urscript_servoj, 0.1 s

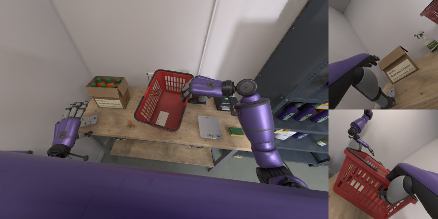R joints 27 19 -16 115 70 -75 -49, 695 -78 1160, 36 41 -84, 4 89 45, 0, tips 26 67 217, 36 93 219, 8 92 219, -22 93 213, -48 102 191. L joints 15 90 -80 132 -61 -79 133, 527 620 1014, 73 17 -67, -65 -15 -75, 168, tips 27 -5 218, 44 -231 191, 7 -227 207, -28 -228 191, -55 -185 177. Torso joints 636. Camera 116 9 1673, 68 8 -73, 11 -99 0
servoj([0.4798, 0.3271, -0.2780, 2.0087, 1.2288, -1.3169, -0.8509]) # right
rq_move(255) # right
set_thumb([0.026, 0.067, 0.217]) # right
set_index([0.036, 0.093, 0.219]) # right
set_middle([0.008, 0.092, 0.219]) # right
set_ring([-0.022, 0.093, 0.213]) # right
set_little([-0.048, 0.102, 0.191]) # right
servoj([0.2551, 1.5649, -1.3899, 2.2974, -1.0586, -1.3714, 2.3177]) # left
rq_move(0) # left
set_thumb([0.027, -0.005, 0.218]) # left
set_index([0.044, -0.231, 0.191]) # left
set_middle([0.007, -0.227, 0.207]) # left
set_ring([-0.028, -0.228, 0.191]) # left
set_little([-0.055, -0.185, 0.177]) # left
set_torso([0.636])

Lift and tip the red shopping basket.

servoj([0.4580, 0.3322, -0.2764, 2.0680, 1.2281, -1.2650, -0.9546]) # right
set_thumb([0.029, 0.094, 0.208]) # right
set_index([0.036, 0.081, 0.214]) # right
set_middle([0.008, 0.085, 0.216]) # right
set_ring([-0.021, 0.089, 0.211]) # right
servoj([0.2548, 1.5657, -1.3902, 2.3001, -1.0578, -1.3726, 2.3155]) # left
set_thumb([0.026, -0.006, 0.218]) # left
set_index([0.044, -0.235, 0.187]) # left
set_middle([0.007, -0.231, 0.206]) # left
set_ring([-0.028, -0.232, 0.189]) # left
set_little([-0.056, -0.189, 0.174]) # left
